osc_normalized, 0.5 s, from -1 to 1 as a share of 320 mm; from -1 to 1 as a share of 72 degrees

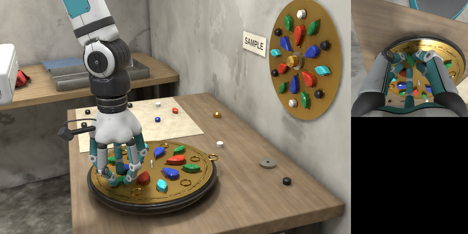R 358 -238 66, 0 -1 -100, 71 70 0, 31, tips 0 -23 147, 22 -7 147, 15 20 147, -14 19 147, -22 -7 146. Base. Camera 258 -916 470, 30 88 -38, 94 -33 -3

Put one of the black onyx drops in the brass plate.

[0.120, 0.286, 0.066, 0.003, -0.002, 0.052, 0.65, 0.000, 0.002, 0.000, 0.002, -0.001, -0.003, -0.002, -0.002, 0.000, -0.001, -0.001, 0.000, 0.000, 0.000, 0.001, 0.000, 0.000, 0.000]
